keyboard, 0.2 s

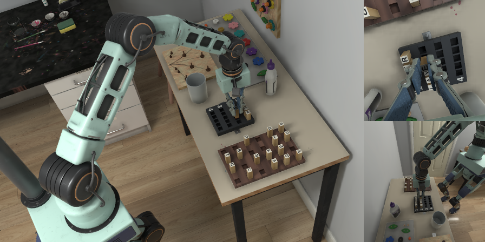R 7 1053 898, 0 100 -1, -95 0 -30, 13. Base. Camera 1126, -13 76 63, 99 17 0

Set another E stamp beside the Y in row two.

> f2 x6
